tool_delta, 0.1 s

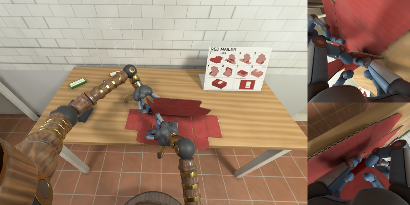R 25 713 430, -35 60 71, -27 -80 54, 15, tips 0 0 179, 35 0 132, 0 34 132, -34 0 132. L -3 703 537, 49 71 -51, -74 64 18, 1, tips 0 -14 169, 34 0 132, 0 -34 132, -34 0 132. Base. Camera 730, 0 76 66, 100 0 0

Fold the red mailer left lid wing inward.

R499497503500500500506t500493503i500500500m500499500r500500500 L502503511506499490550t500550522i500500500m500500500r500500500
